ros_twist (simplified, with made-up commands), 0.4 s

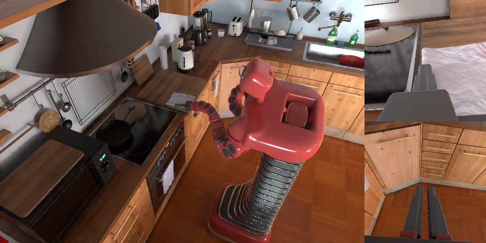R 183 -740 1047, 4 -81 -59, -100 -6 0, 8. L 720 -258 941, 97 1 -26, 1 -100 -1, 0. Camera 12 1071 2206, 32 -64 -69, -91 -42 -3

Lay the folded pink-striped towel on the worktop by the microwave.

right_twist: {linear: {x: 0.000, y: 0.000, z: 0.000}, angular: {x: 0.00, y: 0.00, z: 0.00}}
right_gripper: {position: 0.009}
left_twist: {linear: {x: -0.080, y: -0.025, z: 0.090}, angular: {x: 0.02, y: 0.29, z: -0.20}}
left_gripper: {position: 0.022}
